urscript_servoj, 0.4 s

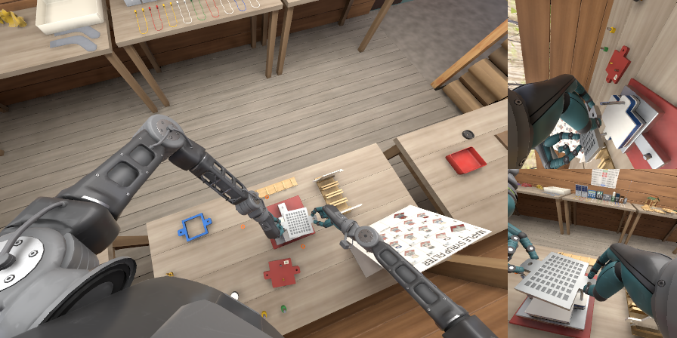R joints 41 58 -91 94 115 -16 -35, 383 -188 178, -26 34 -90, 78 62 1, 7, tips 17 31 123, 19 61 125, 6 45 63, -10 42 56. L joints 63 22 -128 96 5 2 -10, 283 -65 175, 41 -50 -77, 78 63 0, 14, tips 16 -27 124, 16 -67 125, 6 -45 63, -10 -43 56. Torso joints 738. Base. Camera 208 24 995, 30 15 -94, 44 -90 0
servoj([0.7096, 1.0173, -1.5908, 1.6335, 2.0108, -0.2773, -0.6105]) # right
rq_move(237) # right
set_thumb([0.017, 0.031, 0.123]) # right
set_index([0.019, 0.061, 0.125]) # right
set_middle([0.006, 0.045, 0.063]) # right
set_ring([-0.010, 0.042, 0.056]) # right
servoj([1.0968, 0.3864, -2.2400, 1.6837, 0.0790, 0.0376, -0.1809]) # left
rq_move(218) # left
set_thumb([0.016, -0.027, 0.124]) # left
set_index([0.016, -0.067, 0.125]) # left
set_middle([0.006, -0.045, 0.063]) # left
set_ring([-0.010, -0.043, 0.056]) # left
set_torso([0.738])
set_base([0.000, 0.000, 0.0000])

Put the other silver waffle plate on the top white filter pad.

servoj([0.6965, 1.0045, -1.5684, 1.6224, 2.0199, -0.3275, -0.6691]) # right
rq_move(253) # right
set_thumb([0.018, 0.056, 0.114]) # right
set_index([0.021, 0.037, 0.112]) # right
set_ring([-0.010, 0.041, 0.057]) # right
servoj([0.8178, 0.5263, -1.9968, 1.7035, -0.0749, 0.0030, -0.3471]) # left
rq_move(255) # left
set_thumb([0.018, -0.057, 0.112]) # left
set_index([0.020, -0.035, 0.112]) # left
set_base([0.000, 0.000, -0.0006])
